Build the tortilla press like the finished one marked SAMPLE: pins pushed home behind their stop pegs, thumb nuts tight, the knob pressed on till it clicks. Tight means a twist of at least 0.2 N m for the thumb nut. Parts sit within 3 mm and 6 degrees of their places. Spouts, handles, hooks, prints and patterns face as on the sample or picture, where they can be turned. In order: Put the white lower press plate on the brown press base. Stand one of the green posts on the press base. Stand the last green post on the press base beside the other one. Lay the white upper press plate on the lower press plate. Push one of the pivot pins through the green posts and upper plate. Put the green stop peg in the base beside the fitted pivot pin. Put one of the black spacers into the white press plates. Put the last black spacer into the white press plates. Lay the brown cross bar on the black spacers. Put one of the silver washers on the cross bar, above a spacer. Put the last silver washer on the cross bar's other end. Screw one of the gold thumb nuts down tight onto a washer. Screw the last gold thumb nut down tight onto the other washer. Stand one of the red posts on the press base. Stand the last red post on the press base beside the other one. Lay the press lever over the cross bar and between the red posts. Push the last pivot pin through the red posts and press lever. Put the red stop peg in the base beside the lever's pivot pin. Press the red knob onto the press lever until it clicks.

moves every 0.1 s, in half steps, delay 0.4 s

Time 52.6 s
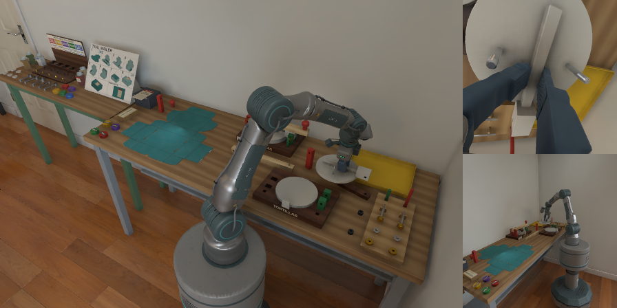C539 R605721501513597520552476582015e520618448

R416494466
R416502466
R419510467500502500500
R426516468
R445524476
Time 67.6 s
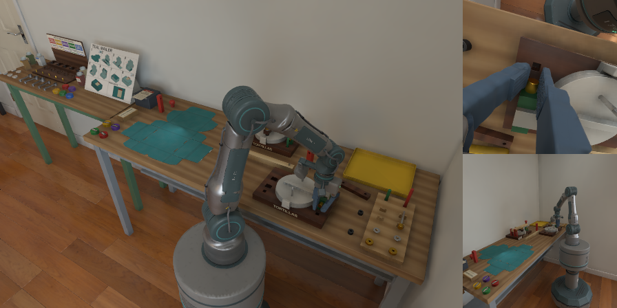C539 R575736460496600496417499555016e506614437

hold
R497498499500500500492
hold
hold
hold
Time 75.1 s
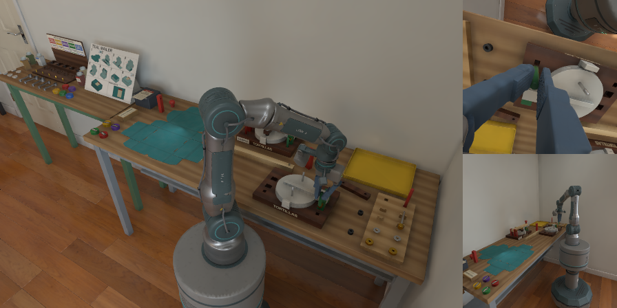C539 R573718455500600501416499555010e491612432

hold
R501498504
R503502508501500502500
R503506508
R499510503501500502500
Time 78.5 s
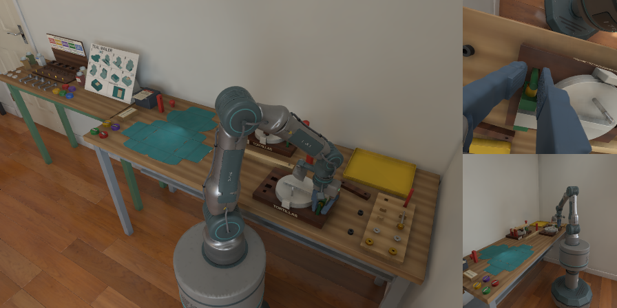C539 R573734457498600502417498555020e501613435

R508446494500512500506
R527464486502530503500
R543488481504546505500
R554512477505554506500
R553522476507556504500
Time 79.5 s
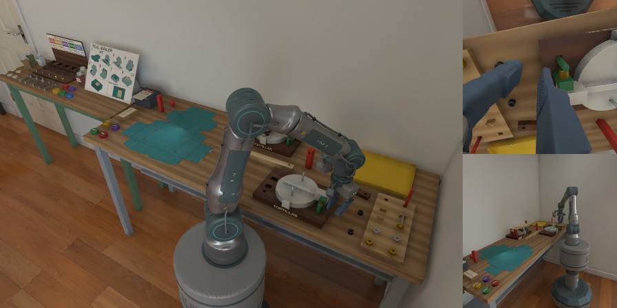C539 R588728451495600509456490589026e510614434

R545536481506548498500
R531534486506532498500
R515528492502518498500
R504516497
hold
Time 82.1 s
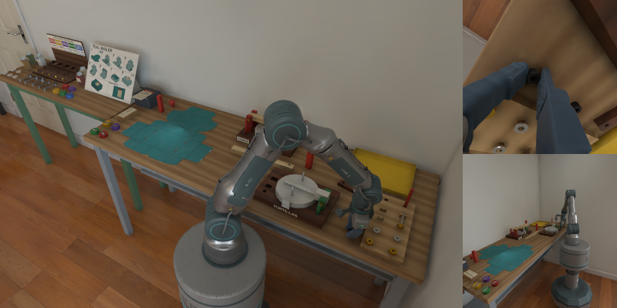C539 R604748444502598517514482598018e532622431

R486450518500494498500
R477446534500488500500
R466440550500484500500
R459436561500482500500
R454436568500480500500
R452442570500478502500
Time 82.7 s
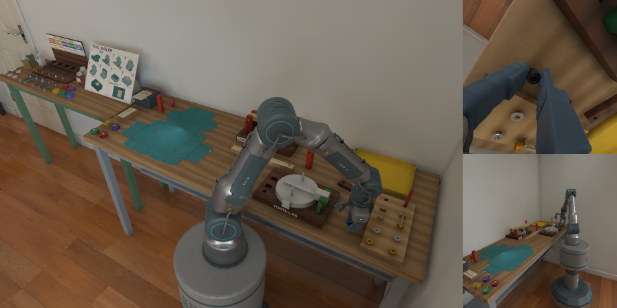C539 R602739447501598517509483598018e524619433

R450452574502476502500
R447462580502476502500
R445470583502476500500
R445478585502474500500
R443482585502474502500
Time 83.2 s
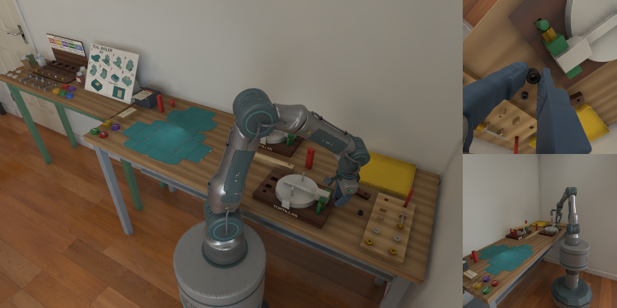C539 R590724466498599516490484598018e510614436

R444484585502474502500
R447486581502474500500
R452492572502478500500
R466508550502484501500
R482522527
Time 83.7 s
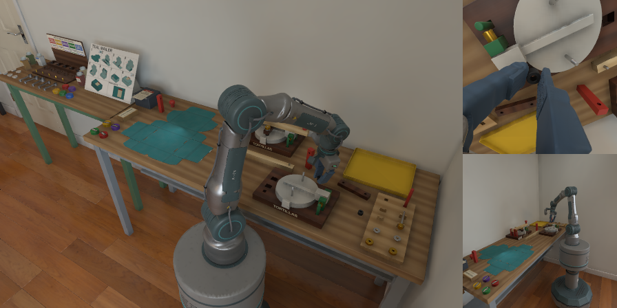C539 R577718486495599515469484594018e504613438

R494516510502498501500
R497504501
hold
hold
hold
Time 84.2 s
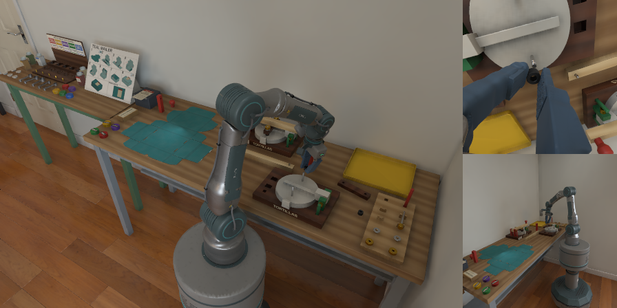C539 R568720500492599515456484588018e503614442

hold
hold
R500500500
hold
R498498499
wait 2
R494500498501498503500
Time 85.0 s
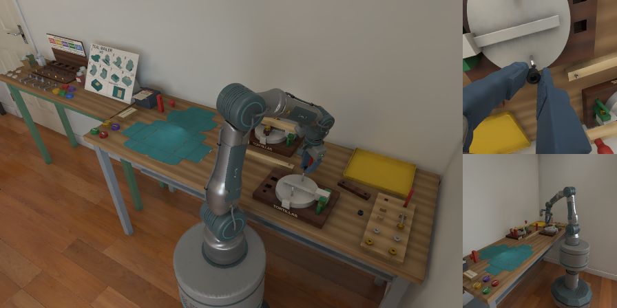C539 R568720500492599515456483588018e504614442

R490502494
R488504493501500503500
R488502493
hold
R496498499
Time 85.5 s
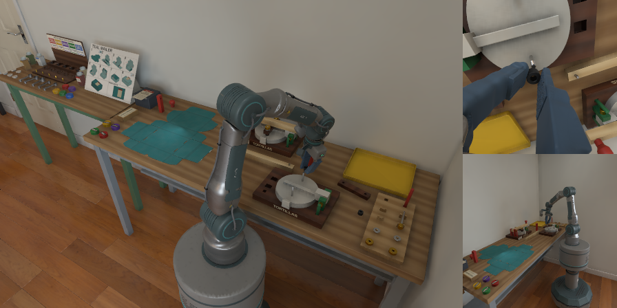C539 R568721500491598515455482588018e503614442

hold
hold
R498502499499500502500
R498508499
R498514499
R498516499
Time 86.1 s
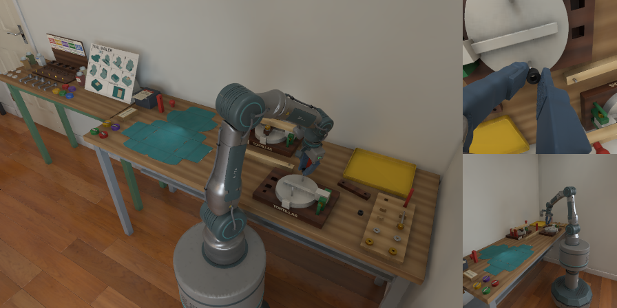C539 R566721499490598516456482588018e503613441

R499518497
R499518497
R498510499
hold
hold
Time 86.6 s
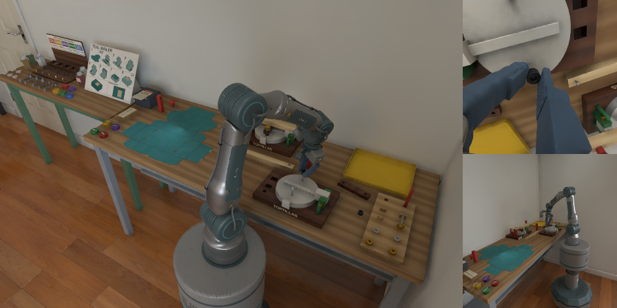C539 R566725499489598515456482588018e505614443

R496502500
hold
hold
R496502500
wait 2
R497502501
R497504501
hold
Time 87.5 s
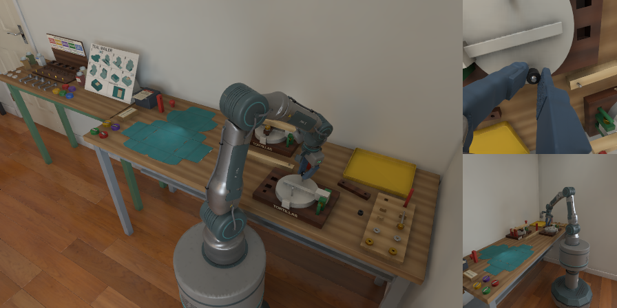C539 R566727499490598515456482588018e505614443

hold
R497502501
R497500501500500500510
hold
hold
R498496499
hold
R498496499500500500492
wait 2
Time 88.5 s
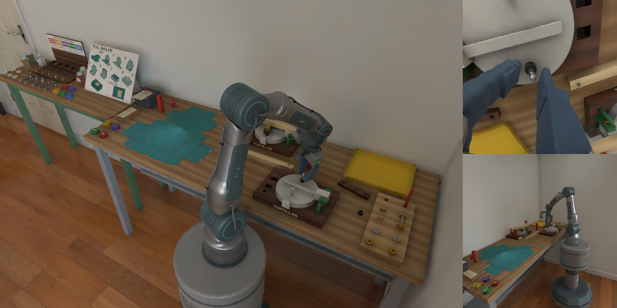C539 R566727499490598515456482588028e506614443

hold
hold
hold
R498498499500500500504
hold
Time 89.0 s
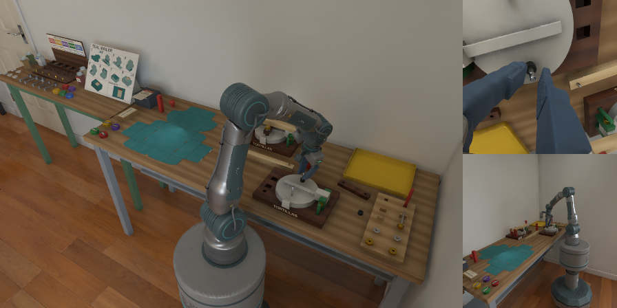C539 R566727499490598515456482588020e506614443

R498490499
R497478501
R503462497500504500500
R518448488500510500500
R540454474500518500500
R563478460501528498503
R579504453501536498503
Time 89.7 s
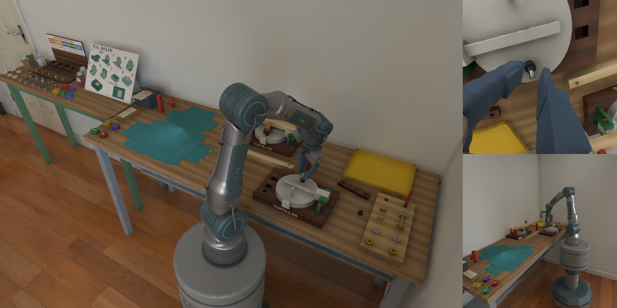C539 R566725500490598515456482588024e505614443

R584520450500538500503
R583528449498536500500
R583530449498536498500
R579534450498536498500
R578536451498536496500
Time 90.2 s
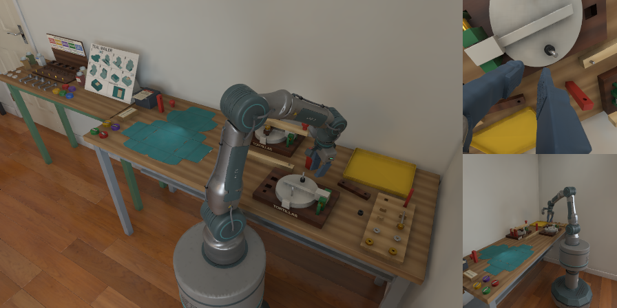C539 R581718491494598518478482596027e510615441

R577540453498536496500
R577544454497534496500
R573548455500532498500
R566548458499530498500
R550542468499524496500
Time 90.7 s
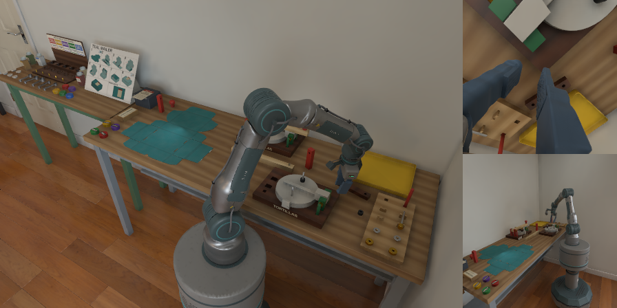C539 R602727479499598518508483598027e522618442

R529536482498516496500
R512526492
hold
hold
R496496500500500500500
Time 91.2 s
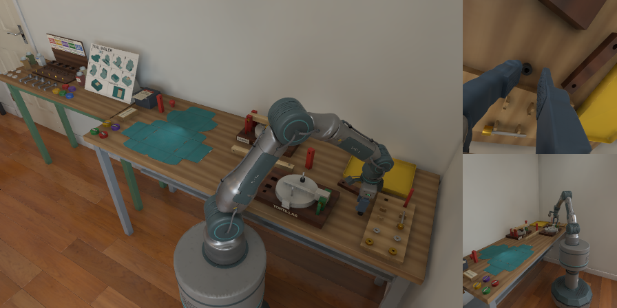C539 R621740467505599516537483591027e539626441

hold
hold
hold
hold
hold
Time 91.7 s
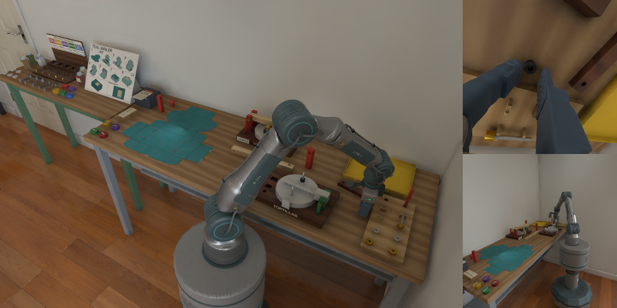C539 R622743467506599516538483591027e540627441

hold
R493504499
R489510501
R491514500
R495516498
R496516497
R496512497
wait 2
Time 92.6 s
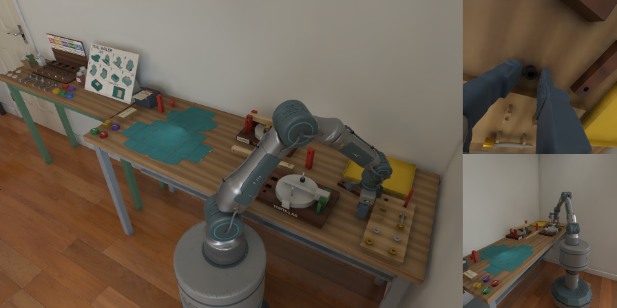C539 R621746467505599516538483591027e541627441

R497496499500500500472
hold
hold
hold
hold
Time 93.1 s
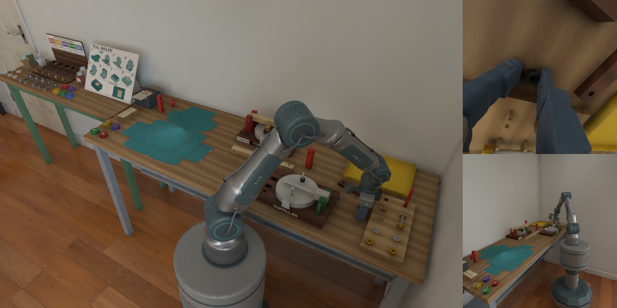C539 R621748466505599516538483591027e542628441

hold
R496482500
R491464500500498500500
R477452503499492498500
R457446509500486500500
R439438513500478500500
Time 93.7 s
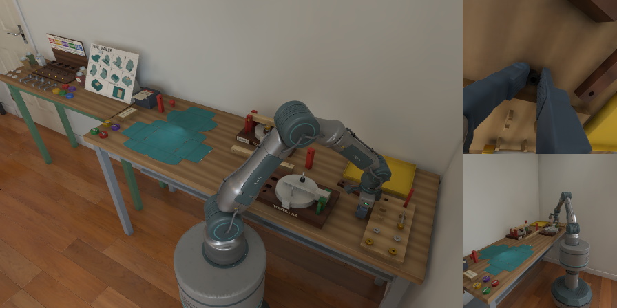C539 R621748466505599516539483591017e541628441

R425434515500472500500
R418438516501470502500
R412442515501470502500
R409452517501468502500
R403460517500464502500
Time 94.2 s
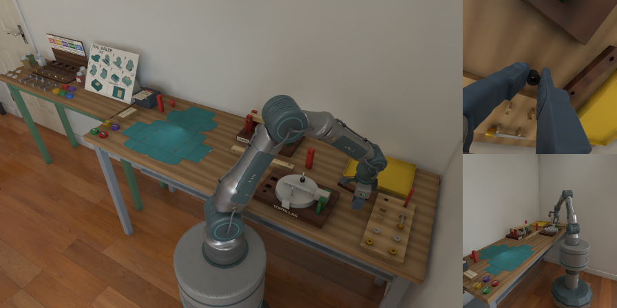C539 R611734468504599516526483595017e526620440

R400470520500464502500
R397478519500464502500
R398482520500462502500
R399482519500462502500
R403486518500464502500
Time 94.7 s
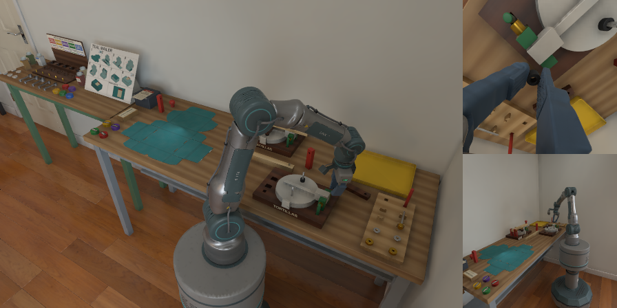C539 R587721473499599517496483598017e504613436

R413494517502468502500
R439508512501478504500
R466520506501488503500
R489516502
hold
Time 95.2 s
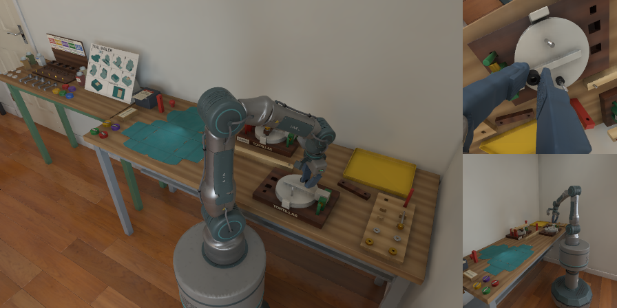C539 R560717478494599515463484591017e486612430

hold
hold
hold
hold
hold
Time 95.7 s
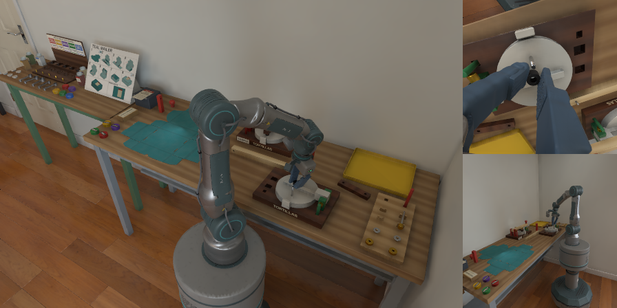C539 R554720479492598515456483588017e486612430

hold
R495500496
R490502494499500502500
R488504493501500503500
R490504494
R491500495
hold
R498498499
hold
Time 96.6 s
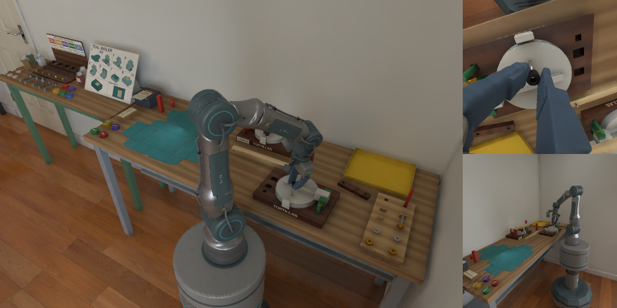C539 R552721478490598516456482588017e485612430

hold
R498502499
R498508499
R498514499
R498516499
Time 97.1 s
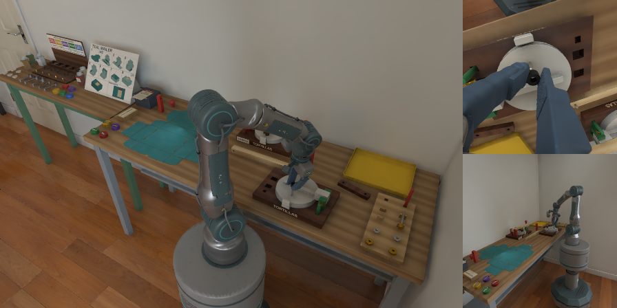C539 R552721478490598516456482588017e484612429

R498518499
R498518499
hold
R499502497
hold
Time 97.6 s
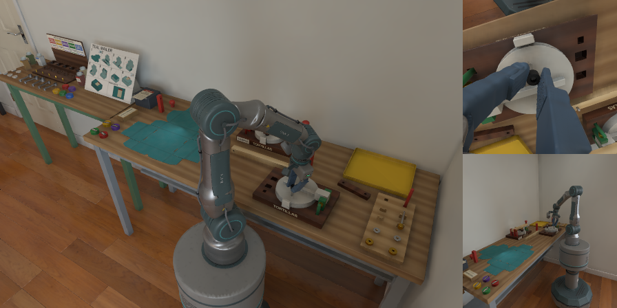C539 R552725478490598516456482588017e486612430

R498498499
R498498499
R498506499
R498514499
R498518499498500499500
R498518499
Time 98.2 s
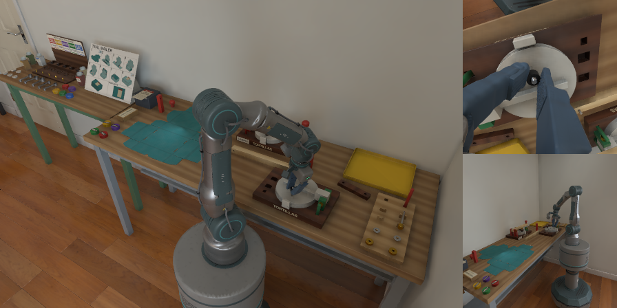C539 R552727478490598516456482588017e488612431

R498520499499500497500
R498518499499500497500
hold
R498500499
hold
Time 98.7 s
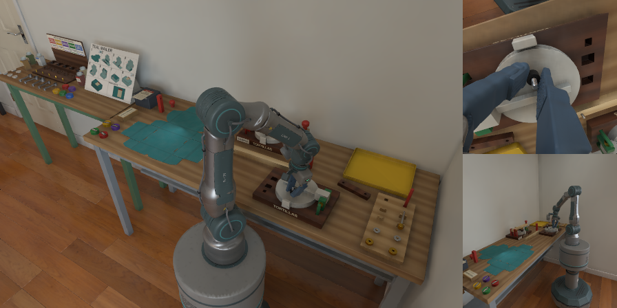C539 R552732478491598515456483588017e491612433

hold
R498498499500500500510
R498498499500500500503
hold
hold
hold
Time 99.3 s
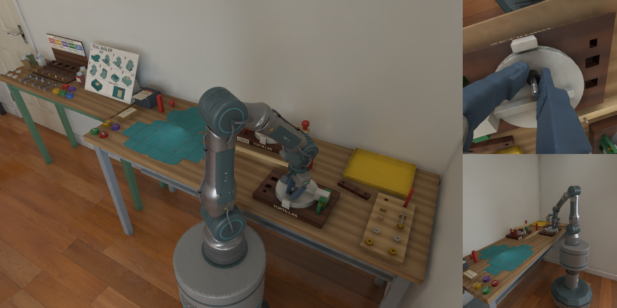C539 R552734478492599514456484588017e491612433

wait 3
R499498497500500500504
hold
R498490499
R497476501
R499458502
R504440501498504499500
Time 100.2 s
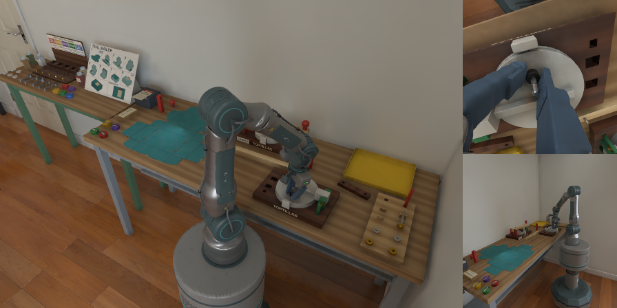C539 R552734478492599514456484588020e491612433

R526440506498514499515
R556454515496526499500
R583478522496538499500
R597498525494544498500
R601510525494548499500
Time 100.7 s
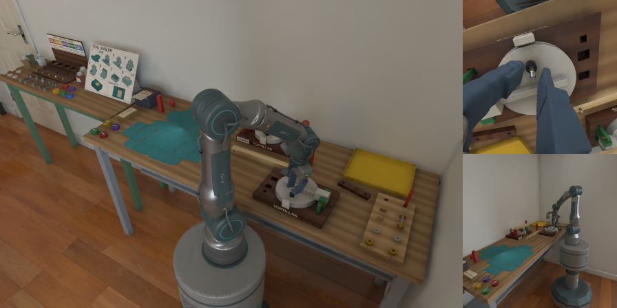C539 R553724479493599514458485590028e487612431

R600514526494548497500
R599516526494548498500
R597518525494548498500
R598522523494546499500
R597526524496546499500
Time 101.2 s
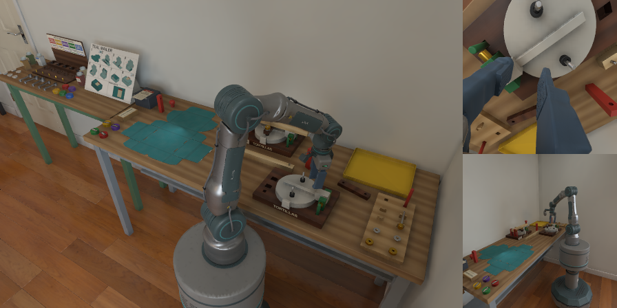C539 R580722486498600510499490600039e506614441

R595532524496546499500
R591538524496544500500
R585542523496542500500
R579542523496540500500
R561540518497530499500
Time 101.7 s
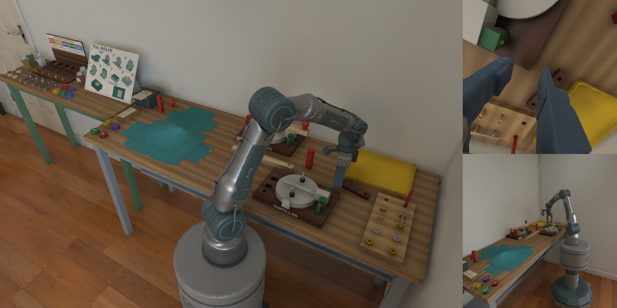C539 R604728492500600505538496592039e525621450

R536536510499518498500
R515524502499508498500
hold
R499500501
R497498500501500499500
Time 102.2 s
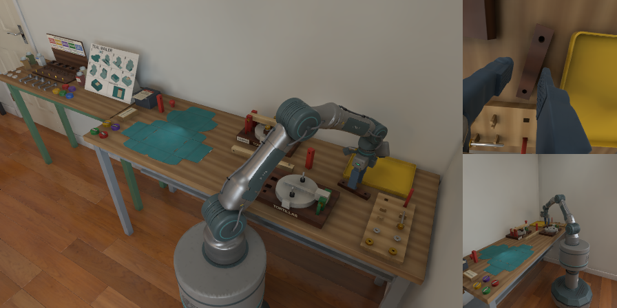C539 R625740498498600500567501574039e546635459

hold
R497496500
hold
hold
R496496501
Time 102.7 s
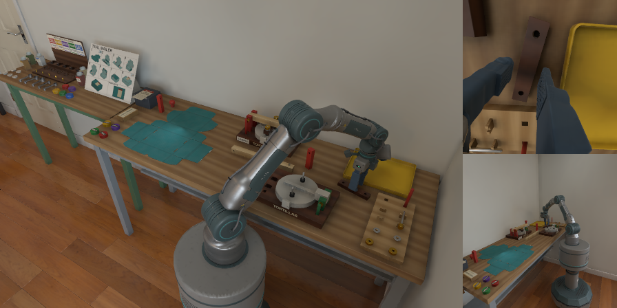C539 R626742498499600500569501572039e549638460

hold
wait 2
R493504498
R489512497
R489518497
R493520498
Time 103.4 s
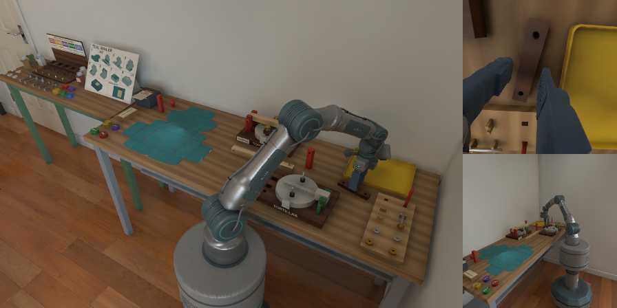C539 R626742498499600500569501573039e549637460

R496518498
R494514497
R494506497
hold
R499498499
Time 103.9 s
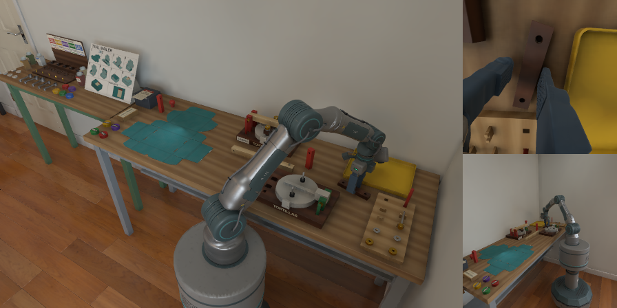C539 R625746498499600500569501573039e549638461

R499498499499500499461
hold
hold
hold
hold
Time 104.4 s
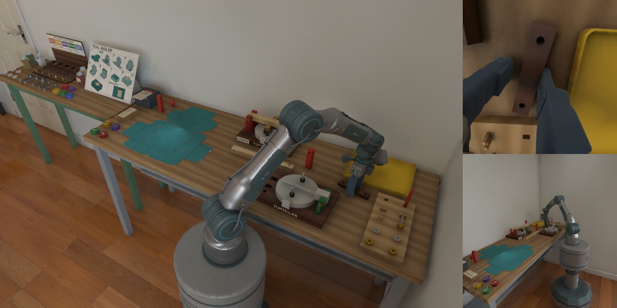C539 R624748497499600500569501573039e549638461

hold
hold
hold
hold
hold
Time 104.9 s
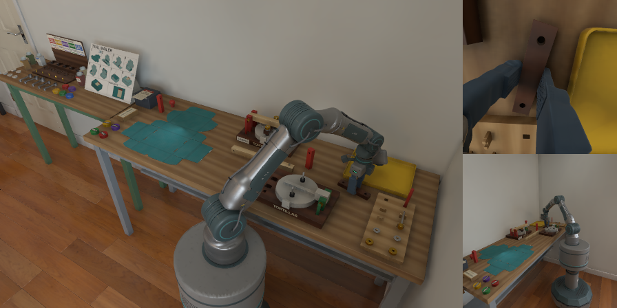C539 R624748497499600500569501573026e549638461

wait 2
R496482498
R492466497500496500500
R476456495501482499500
R456456494500468500500
R437454493500456500500
R424456491498446501500
R418456489499442503500
R420458488499442503500
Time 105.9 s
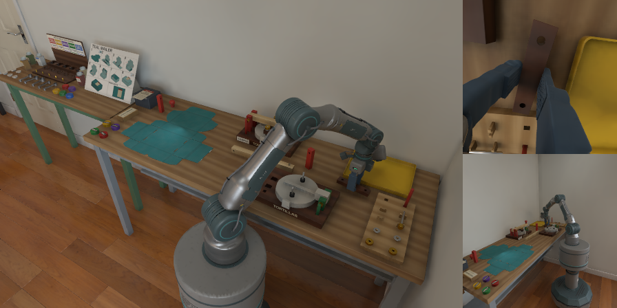C539 R621742497500600500562500579026e546635459

R420458488501442502500
R418460489500442502500
R418460488500442502500
R418462489498440502500
R419462490498440502500
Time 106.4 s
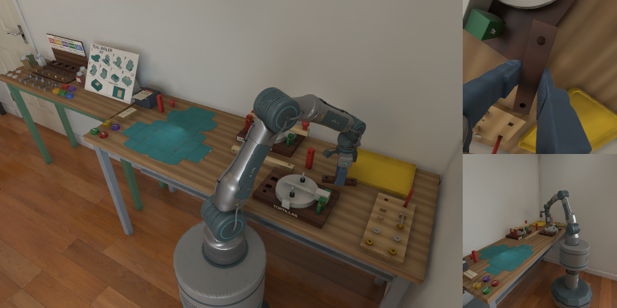C539 R601731494500600500515500599026e529623454

R420464490500442502500
R421470489500442500500
R420476489499442502500
R422486487499444502500
R430498491500448503500
